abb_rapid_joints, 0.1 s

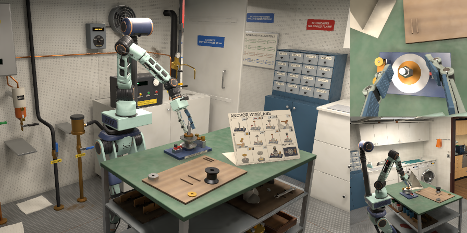R joints 45 27 74 132 101 -30 75, 485 145 1021, 49 12 -86, 23 -97 0, 72. Torso joints 393. Base. Camera 1873 -1194 1640, -72 64 -28, 66 75 3
MoveAbsJ [45.3,27.0,74.3,132.0,101.1,-29.7,74.9], vmax, fine, tool0;
g_MoveTo 72.2;
Set_torso [392.8];
Set_base [0.0,0.0,0.0];

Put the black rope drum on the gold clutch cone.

MoveAbsJ [48.6,28.8,76.7,125.3,109.0,-33.7,65.9], vmax, fine, tool0;
g_MoveTo 75.5;
